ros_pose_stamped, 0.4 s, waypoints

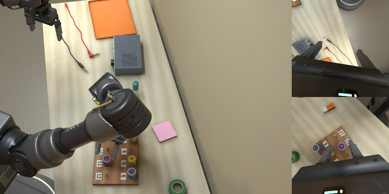R 238 -425 95, -48 -3 -88, -5 100 0, 52. L 527 -27 257, 0 0 -100, 0 100 0, 110. Camera -275 -755 1290, 54 21 -81, 40 -91 4
right_pose: {position: {x: 0.2378, y: -0.4247, z: 0.0949}, orientation: {x: 0.025, y: -0.969, z: 0.007, w: 0.247}}
right_gripper: {position: 0.0524}
left_pose: {position: {x: 0.5275, y: -0.0270, z: 0.2571}, orientation: {x: 0.000, y: -1.000, z: 0.000, w: 0.000}}
left_gripper: {position: 0.1100}

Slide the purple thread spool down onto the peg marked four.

right_pose: {position: {x: 0.2370, y: -0.4245, z: 0.0426}, orientation: {x: 0.023, y: -0.966, z: 0.008, w: 0.258}}
left_pose: {position: {x: 0.5269, y: -0.0268, z: 0.2575}, orientation: {x: 0.000, y: -1.000, z: 0.000, w: 0.000}}
